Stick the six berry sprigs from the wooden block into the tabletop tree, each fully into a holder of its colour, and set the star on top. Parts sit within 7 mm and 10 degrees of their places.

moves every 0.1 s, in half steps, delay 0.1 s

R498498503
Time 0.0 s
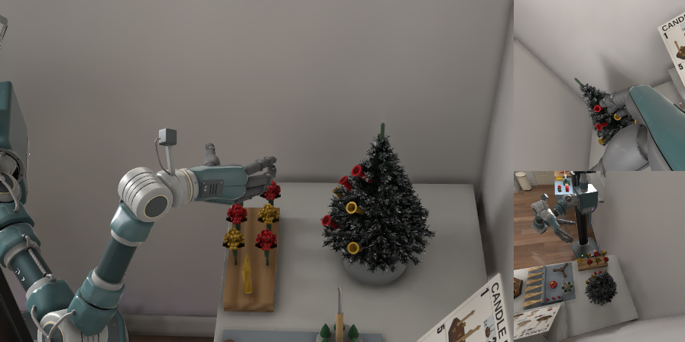C545 R477765524525535590594511469096t515488623i521606624m504606625r487607622l472604602e398812464

R498494503
R496484502e498486499
R497470500e497472498
R496456502e500462500
R498450503e503456502
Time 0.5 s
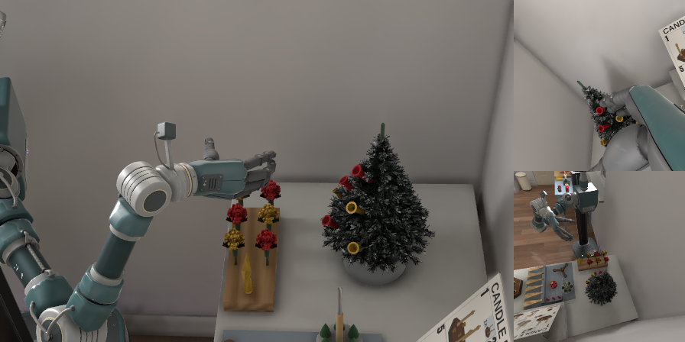C545 R477760524525535590594511469096t515488623i521606624m504606625r487607622l472604602e398809464

R498450503e502456501
R499452502e500456500
R497456500e498460499
R496460502e498462499
R496464502e497466498
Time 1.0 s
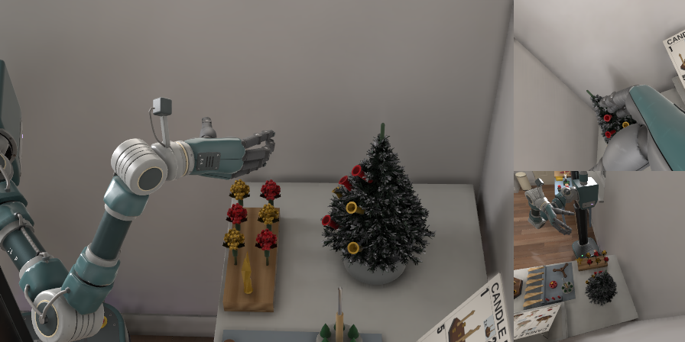C545 R478748524525535590594511469096t515488623i521606624m504606625r487607622l472604602e399797465

R498464503e498466499
R498464503e498466499
R498466503e497468500
R496462502e496464499
R496464502e492464497
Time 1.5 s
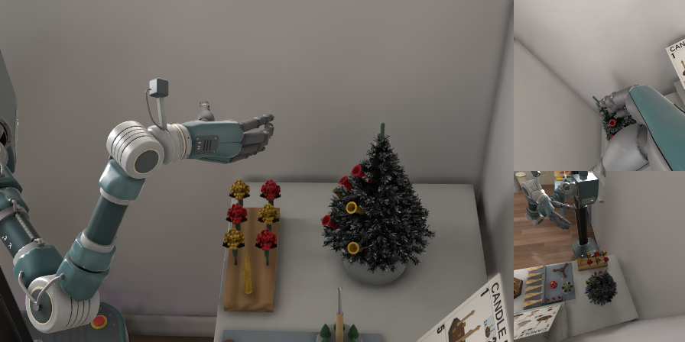C545 R478738524525535590594511469096t515488623i521606624m504606625r487607622l472604602e399787465

R496474502e492474497
Re497492500
hold
hold
hold
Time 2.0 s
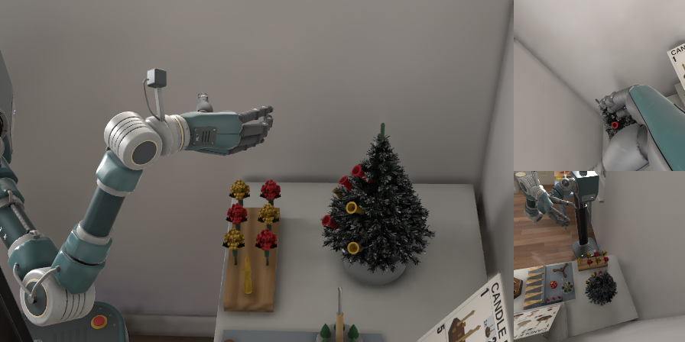C545 R478734524525535590594511469096t515488623i521606624m504606625r487607622l472604602e398782465

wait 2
Rr500498500
Ri501500500m501500500r500475500l501490505
Ri502500500m502500500r501445484l504460505
Rr502441459l507438484
Ri502500500r502461446l506448457
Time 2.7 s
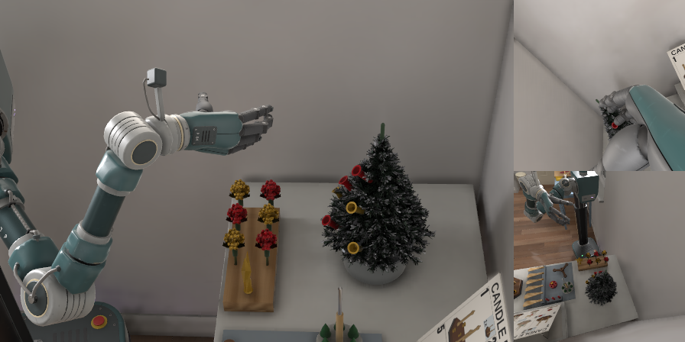C545 R477734524525535590594511469096t515488623i522605624m505606625r488579621l473590608e398782465

Rr502487462l503475456
Rl500497472
Rr500500495l500500493
R498498503r500500498l501500498
R497496508503498500500l501500498
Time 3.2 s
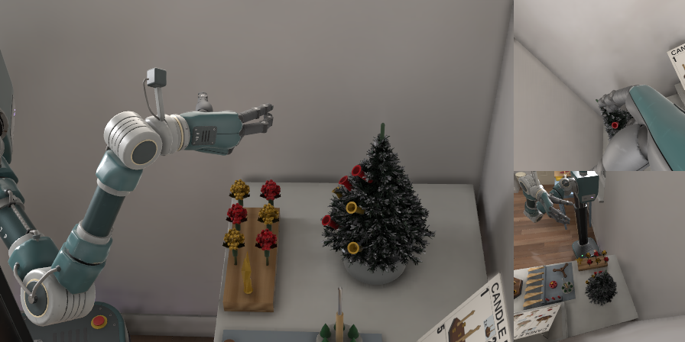C545 R477734524525535590594511469096t515488623i524605624m506606625r490540567l478539562e398782465

R495494516507496500500e498500499
R493490530516494502500e497500498
R488484543526492504500e500506503
R486478554534488507500e504508505
R483474564542482510500e505508506
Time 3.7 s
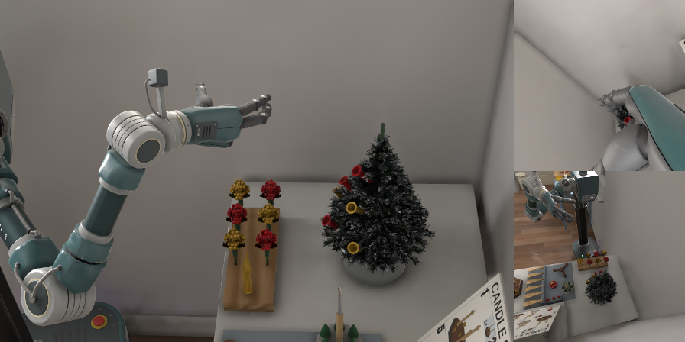C545 R477732529522527594595515474096t515488623i524605624m506606625r490540566l479539560e398782465

R478468571550480516500e507510507
R472462573558476522500e507514510
R468458571565472530500e507514510
R466456567572470537500e506512509
R468454558576468545500e508518513
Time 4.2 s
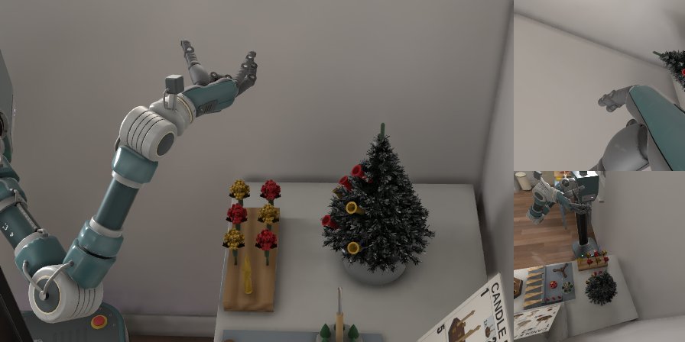C545 R470721548501477597592538508096t515488623i524605624m506606625r490540566l479539560e401784467

R472454549581464556500e509518514
R482460539584460565500e512518518
R494468528585456574500e510520517
R506482519585454581500e512520521
R519498514584454588500e510524520
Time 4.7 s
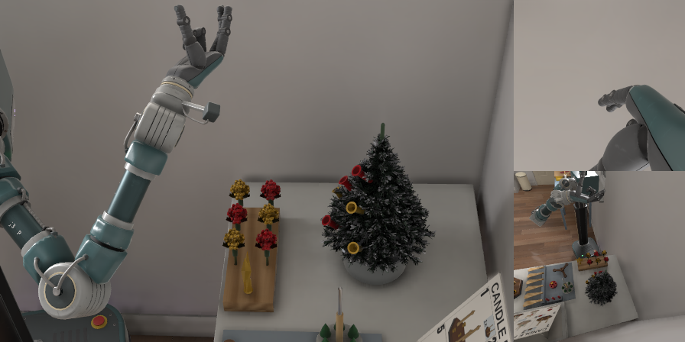C545 R465708559505416554552549570096t515488623i524605624m506606625r490540566l479539560e404788471

R533518512584454593500
R544542514583456597500
R549566518581458600500
R546586526577460602500e508522520
R540606534574466603500e509518519
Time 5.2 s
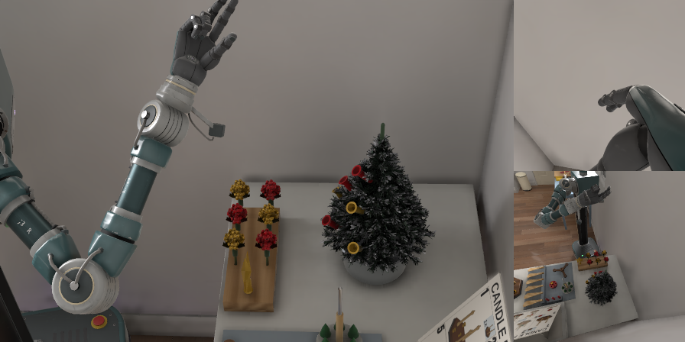C545 R477716560571429502491493599096t515488623i524605624m506606625r490540566l479539560e407793477

R531622539569472602500e507516517
R517634545563478600500e505516516
R502640546557486595500e504514515
R484640545549492592500e504514515
R470634542543498588500e505512514
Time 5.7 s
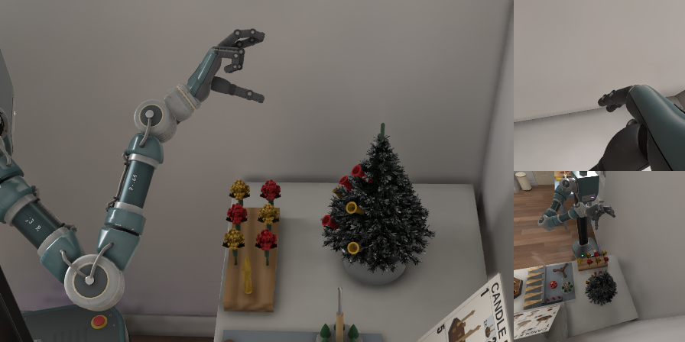C545 R486753570599515504508430571096t515488623i524605624m506606625r490540566l479539560e409798482

R459624537536502580500e503510512
R452612532527506572500e505508511
R450598525520508564500e503506510
R450584521515508555500e503506510
R453568518510508544500e503504507
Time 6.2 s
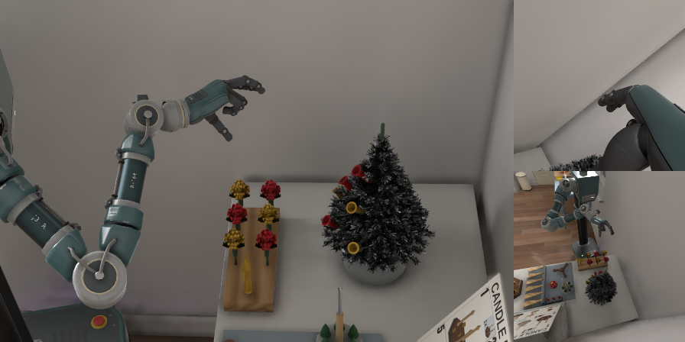C545 R474788580566573517560435547096t515488623i524605624m506606625r490540566l479539560e410801486

R460554511507508535500e502504504
R470538508504506525500e502502504
R479522505503504517500e502500501
R488510503
R496502502500500503500
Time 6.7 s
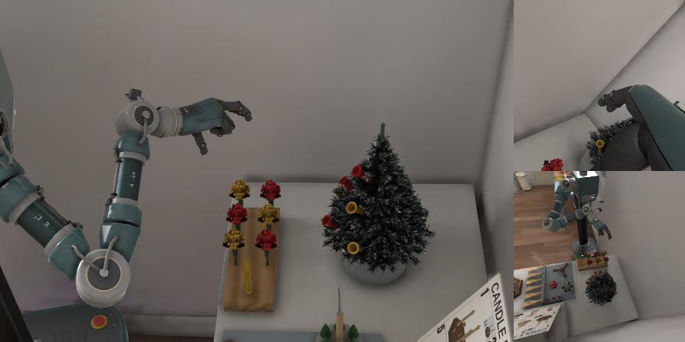C545 R464802583542588520580453538096t515488623i524605624m506606625r490540566l479539560e410802488

hold
R499498502
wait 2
R496498502
R495498504
hold
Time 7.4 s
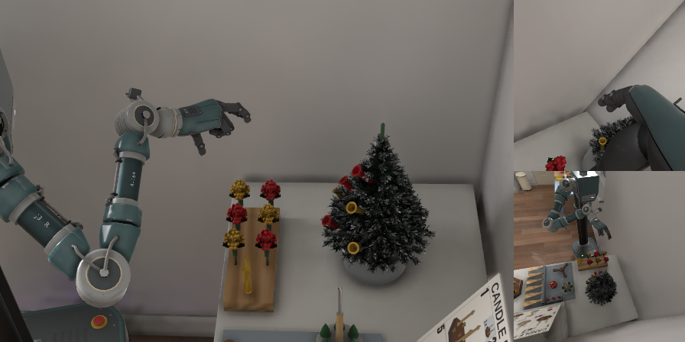C545 R464802583541589520580454538096t515488623i524605624m506606625r490540566l479539560e410802488

hold
hold
R498520503t500505501i500491501m500494500
R500544503t500511501i500486501m500489500
R505568504498500499500t500511501i500486500m500488500
R506580505t500513500i500489500m500488500
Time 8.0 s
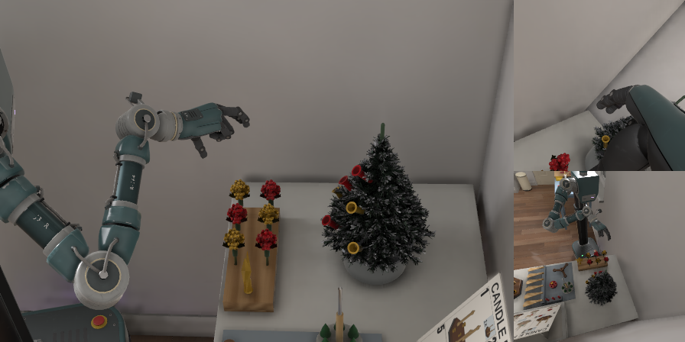C545 R464807583541589520580454538091t515493624i524597626m506601625r490540566l479539560e409805487

R505586506t500512500i500488500m500488500
R504582505t500512500i500487500m500488500
R504568505t500513500i500489500m500488500e478518496
R502548504t500511500i500495500m501489500e487510498
R502524501t500503500i500497500m501495500
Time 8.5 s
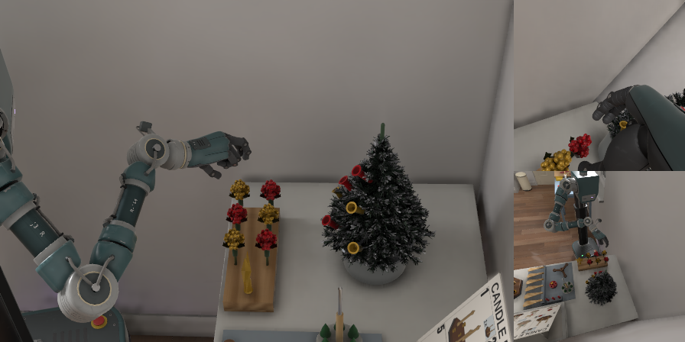C545 R466826584541589520580454539056t515510624i524579625m506584625r490540566l479539560e401813487

R499508502t500502500m500496500
Rm500499500
Rt500507499i499496499m500496499r500500498l500501498
R498500503t499500500i500499500m500499500r500501500l500501500
R498516506t500505500i500498500m500497500r500500499l500500499
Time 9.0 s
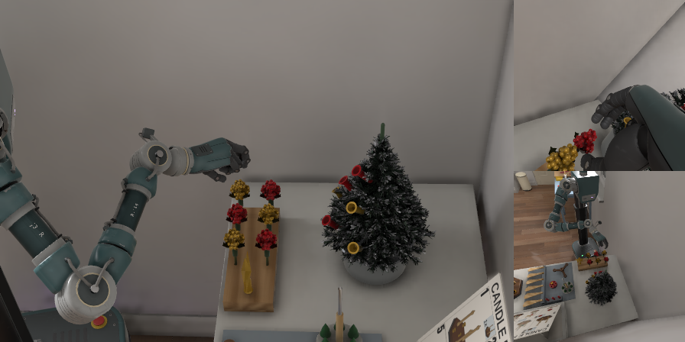C545 R466831584542589520580454539038t515520624i523573625m506574625r490540565l479539559e400814487

R501534508t500499500i500502500m500501500r500500501l500500501
R503544510m500501500
R504546508i500502500
R503542507
R501534506t500502500i500498500m500498500
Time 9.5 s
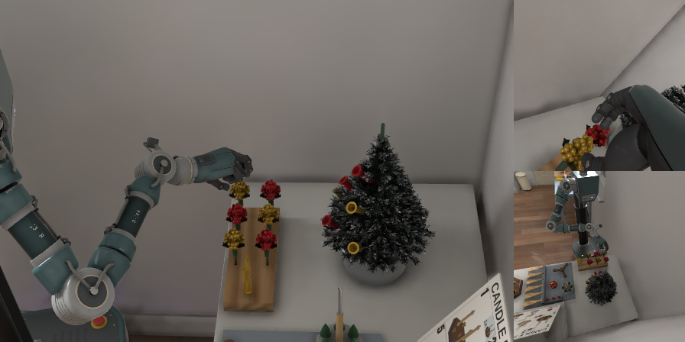C545 R467841586541589520580454539040t515519624i523574625m506574625r490540566l479539560e398817489

R500526503t500505500i500496500m500495500
R500518503
R499510502t500504500i500496500m500496500
R497506500t500500501i500501500m500499500
Rt500504500i500498500m500498500r500500499l500500499
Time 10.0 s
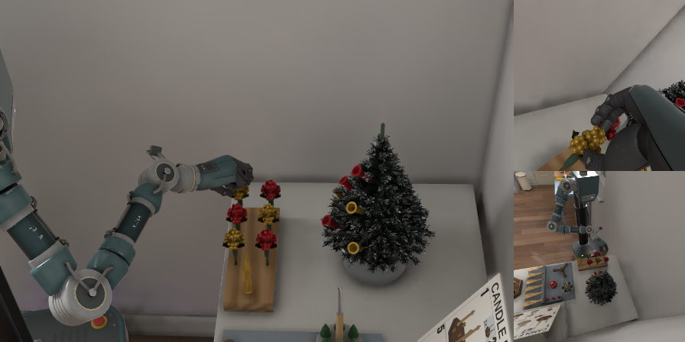C545 R468847586541589520580454539031t515524624i523570625m506569625r490540566l479539560e396820490

Rt500499500i500501500m499500500r499500500
Rt500504499i500498500m500498499
Rt500507498i500497499m500496498r500500497l500500498
R499494502t501509498i500496499l501500497
R498472503t501509498i500496499m500495499
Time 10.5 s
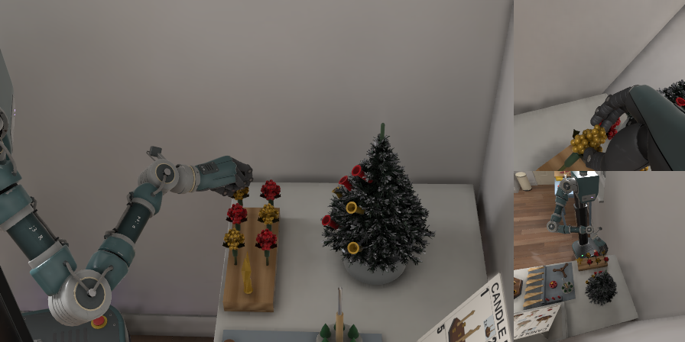C545 R468847586541589520580454539027t515526624i524569625m506568625r490540565l478539559e396820490

R498444503r500500497l501501498e524478495
R496424509495500496500i499496500m500495499l501501498e534472500
R493414517489498492500t501509498m500495499r500500497l500500498
R487404528482496487500i499497500r500500497l500500498
R485396534479496485500t500508498i500496499m500495498l500500498
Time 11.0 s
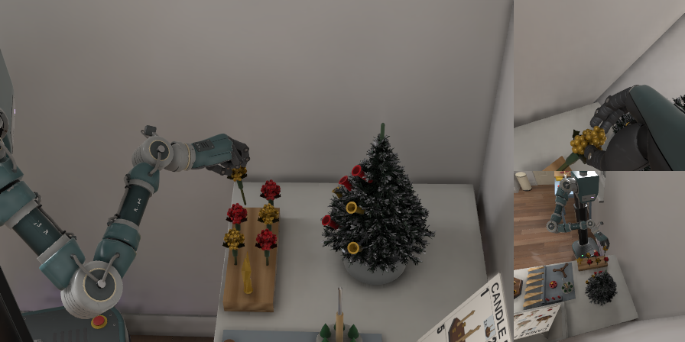C545 R467830588545588515578453542022t516529623i523567625m506566625r490540560l479540554e402815491

R494396535473496483500i500495499m500494498r500501498l500501498e562462550
R508402533470496481500t500508498r500501498l500501498e566452552
R537424524471496479500t500509498e557450541
R564452514471496479500r500501499l500501499
R586480503472494480500t501510498
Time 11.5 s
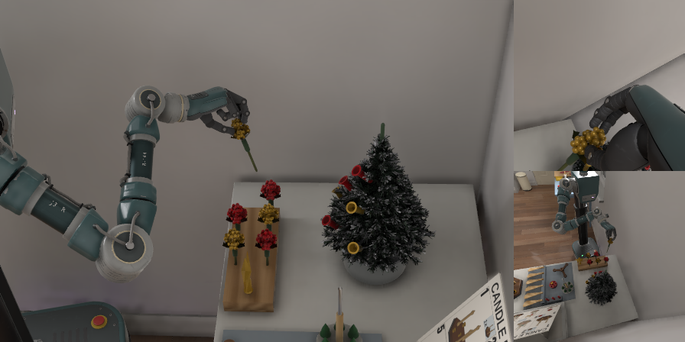C545 R472805595559580496568453556020t515530623i524565625m507564624r490541557l478541552e418805504

R598502497474494481500r499501499
R605520492477496481500t501510498i499495499m499494499r499501499e512478504
R600528488478496482500
R578532485483498485500
R552532483488498489500t500511497m500493498r500501500
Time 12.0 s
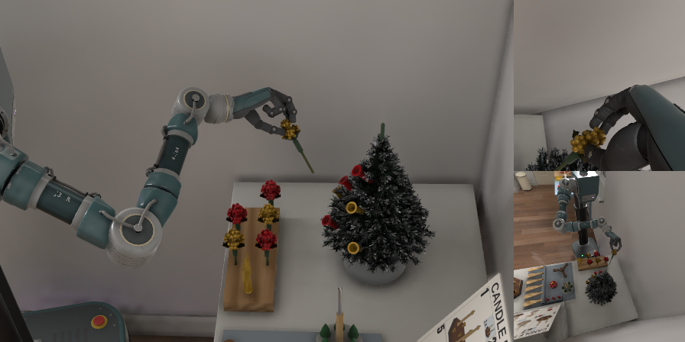C545 R497807593571568482559457569019t515530624i523565625m506564625r490542556l478542551e423798507

R525522489
hold
R497500500500500500500
R496500502
R499502502
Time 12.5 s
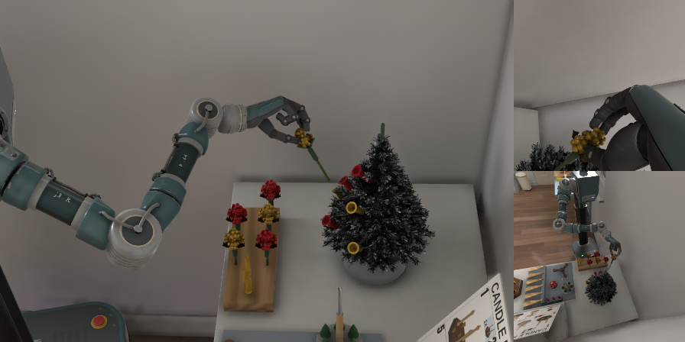C545 R504811590574563479556458572018t515530624i523564625m506563625r490543556l478542551e423798507

R507512500498500499500
R516522499497500498500
R515524496497500498500
R513520492
R510516490
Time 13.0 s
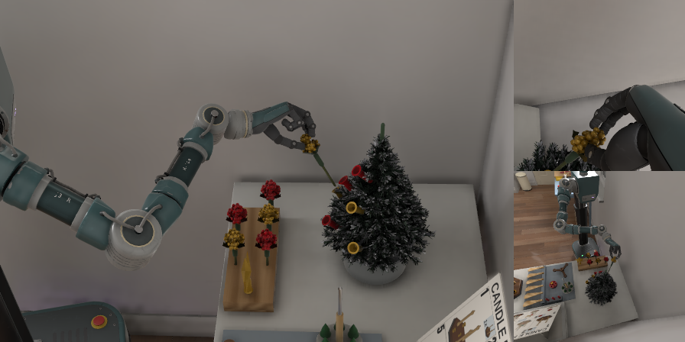C545 R508816590575562477556459572018t515531624i523564625m506563625r490543556l478542551e423800507

R510516490
R510516490
R514520488
R517528483499502502500
R518530481
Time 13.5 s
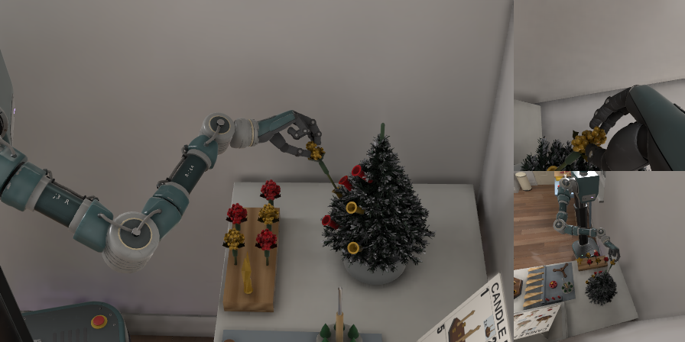C545 R510820588575562478555459572017t515531623i523564625m506564625r490543556l478542551e422801507

R517530480e498502496
R516526482e498500496
R511516488
R505510494
Rt501508498i500495499m500493497
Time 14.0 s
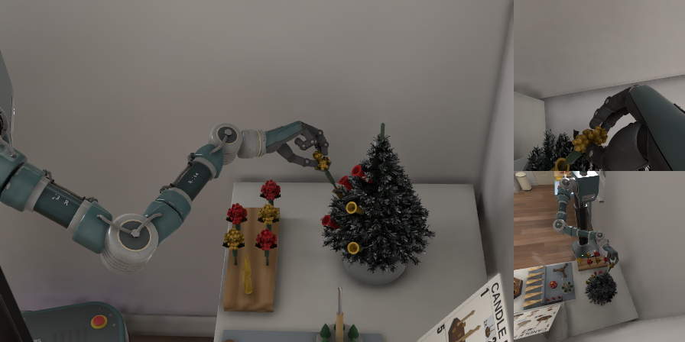C545 R514825584575562477556459572017t515532623i523564625m506564625r490543556l478542551e421801506

hold
R502508494
R500504497
R497500500t501505499i499496499m500494498
R497498500t500502500i500499500m500498500
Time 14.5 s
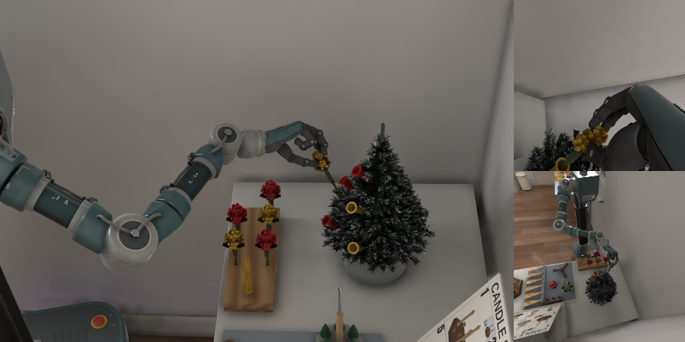C545 R514825584575562477556460572016t514533623i524564625m506564625r490543556l478542551e421801506

R497498500t500500499i500501500m500501500
Rt500499500i500502500m500502500
Rt500498500i500503500m500502500
R496498502m500502500
Rt500497500i500502500m500503500
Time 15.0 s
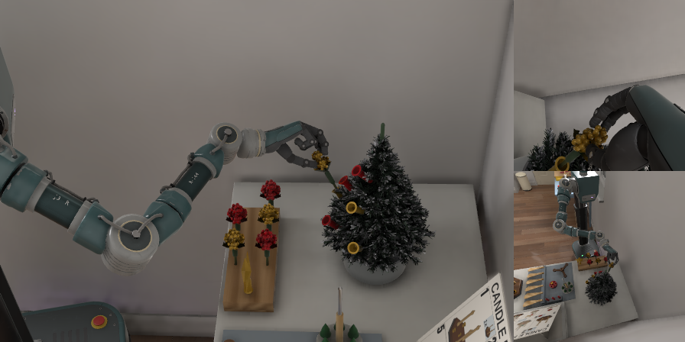C545 R514825584574563477556460572020t514531623i524566625m506566625r490543556l478542551e421801506

R495498504t500490501i500507500m500508500r500498502l500499501
R495496504t501487501r500499504l501498505
R494494505t501489501r500497505l500499503
R491488506t501496500r500499506l501499505
R473476510i499501500l501499504
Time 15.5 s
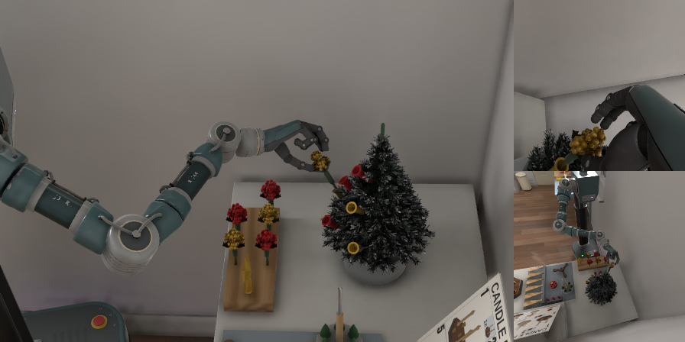C545 R513824585574563477556460572040t515518624i524574625m506574625r490540561l478540555e421801506

R457466516502500501500t500501500r500501503
R446472513511502505500r500500502l500500502
R446488506522504514500r500500502
R452506498529504518500l500500501
R459518495529504521500e482512474
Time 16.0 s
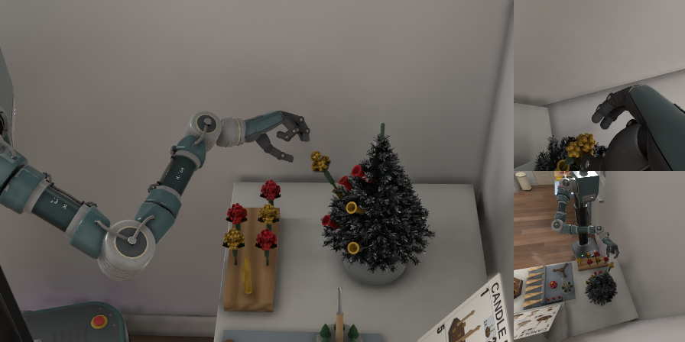C545 R501819587570570483560455566040t515519624i523574625m506574625r490540566l478539559e419802503

R462522495531504522500
R462520495532504521500
R461522492532504521500
R463522493530504519500
R464526491530504519500
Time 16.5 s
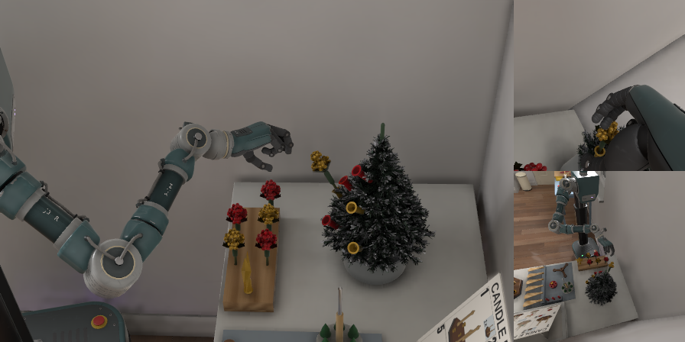C545 R491825585554584504572451550040t515519624i523574625m506574625r490540566l478539559e413807496

R467534494530504519500
R478546496522502514500
R488552499513502507500
R496534502505502504500e490510497
R498510503502500501500
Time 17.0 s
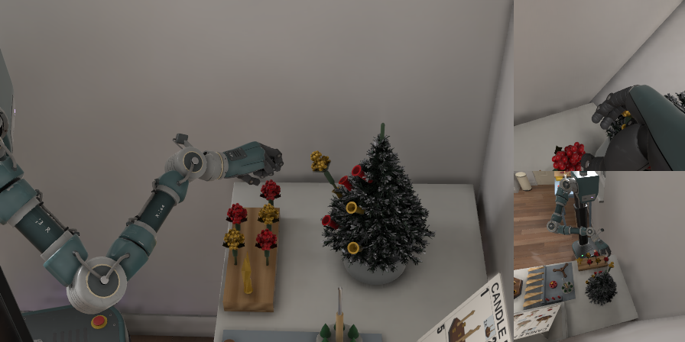C545 R485837585544588520579452538040t515519624i523574625m506574625r490540566l478539559e405814492

hold
hold
R499518502
R500534500
R502540501
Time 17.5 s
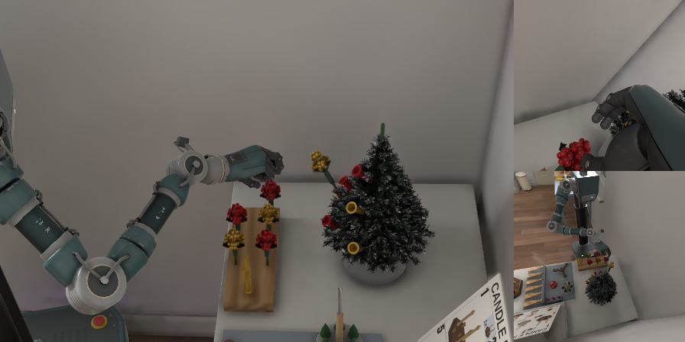C545 R485838585544588521579452538040t515519624i523574625m506574625r490540566l478539559e404814492

R502534501t500503500i500498500m500497500
R500526503t500505500i500496500m500495500
R500516503502500501500i500496500m500495500
R499510502t500504500i500496500m500496500
R497506500i500499500m500499500
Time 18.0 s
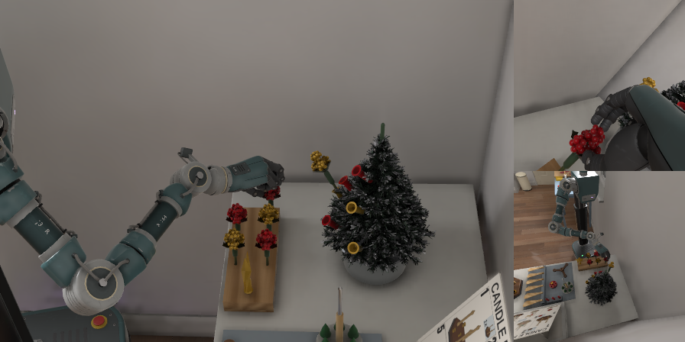C545 R486847585543588521579452538032t515523624i523570625m506569625r490540566l478539559e402817494

Rt500506499i500497500m500497499r500500498l501500499
R499502502t500508498i500496499m500496498r500500497l501500497
hold
Ri500495499m500495499r500500497l501500497
R497496500t501506499r500500497l501500498
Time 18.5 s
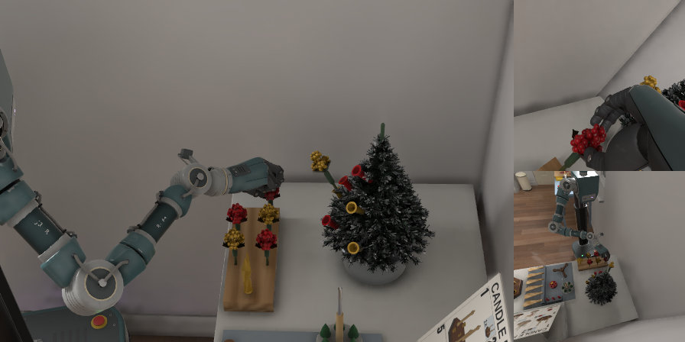C545 R486847585543588521579452538026t515527624i524569625m507567624r490540563l479539557e402818494

R497474500l500500498
R499448502498500499500t501507499r500500497l500500498
R499428502495496494500
R497422500490492490500i499497499r500501497l500501498e526460482
R497420498485488484500t501506499i499496500m500497500l500501498e528452478
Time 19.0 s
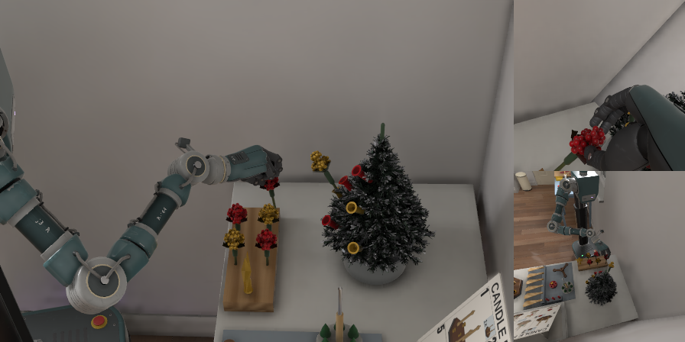C545 R486836584545587519577451541022t515529624i524566625m507565625r490540559l479539554e404814493

R498416496478482479500r500501498
R502416494476480478500m500496499r500501498l500501499
R507418493476482478500t501508499i500495499m499495499l500501499
R514422491476482478500r499501499
R521424485476480478500
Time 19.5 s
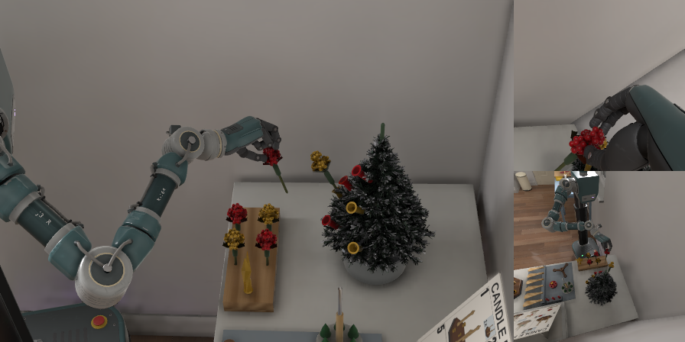C545 R487816583557581511561448560021t516529624i524565625m506564625r490541556l478541552e411801487

R526426482478480479500
R532430479478482479500t500509497i499495498r500501499
R536434477476482478500e510436480
R538442478478482479500e507438480
R538468478483484483500t501508498i499496499r500501500e504456488
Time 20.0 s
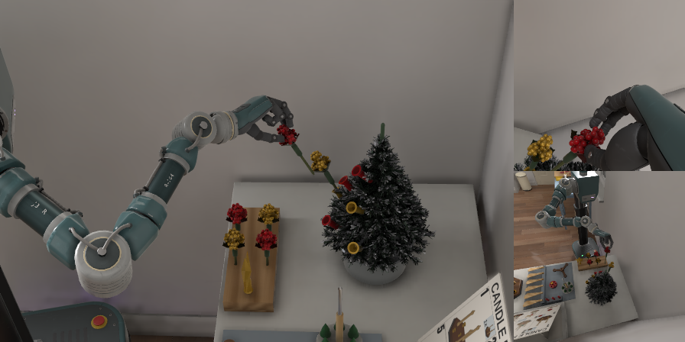C545 R496797577571570506539454580019t515530624i524565625m506563625r490542556l478541551e415785482

R533494482488488486500t501509498i499495499
R520504490t501510497i499494499m500495498
Rt501508498i499495499m501497498
hold
Rm500497499
